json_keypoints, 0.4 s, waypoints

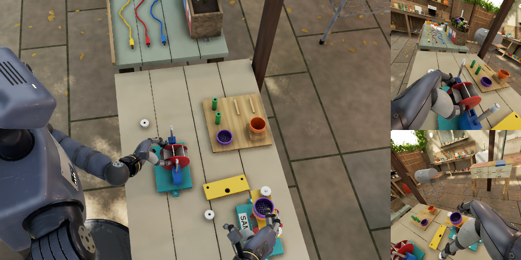R 500 -263 303, 7 76 -64, 100 -9 0, 96, tips 15 -12 123, 21 106 124, 4 106 125, -13 107 122, -28 104 102. L 414 102 102, 73 -20 -66, -26 -97 0, 43, tips 15 -18 124, 24 -76 125, 6 -76 125, -10 -43 56, -22 -42 51. Base. Camera 189 -553 1403, 23 46 -86, 91 -41 2
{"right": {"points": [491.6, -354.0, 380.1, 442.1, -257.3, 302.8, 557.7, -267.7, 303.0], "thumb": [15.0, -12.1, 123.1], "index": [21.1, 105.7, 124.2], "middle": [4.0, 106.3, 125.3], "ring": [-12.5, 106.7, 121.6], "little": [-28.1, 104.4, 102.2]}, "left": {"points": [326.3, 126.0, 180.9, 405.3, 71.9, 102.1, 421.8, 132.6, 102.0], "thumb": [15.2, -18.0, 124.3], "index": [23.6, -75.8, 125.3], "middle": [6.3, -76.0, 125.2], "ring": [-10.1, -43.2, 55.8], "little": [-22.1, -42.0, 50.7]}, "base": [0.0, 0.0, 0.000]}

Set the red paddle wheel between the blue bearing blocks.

{"right": {"points": [491.5, -353.8, 380.2, 442.1, -257.1, 302.9, 557.6, -267.5, 303.1]}, "left": {"points": [326.2, 125.9, 181.1, 404.1, 67.7, 102.4, 422.8, 136.5, 102.2], "thumb": [15.1, -13.3, 124.6], "index": [23.7, -80.6, 125.5], "middle": [6.4, -80.7, 125.5], "ring": [-10.2, -43.4, 55.7], "little": [-21.7, -42.1, 50.6]}, "base": [0.2, 0.0, 0.000]}
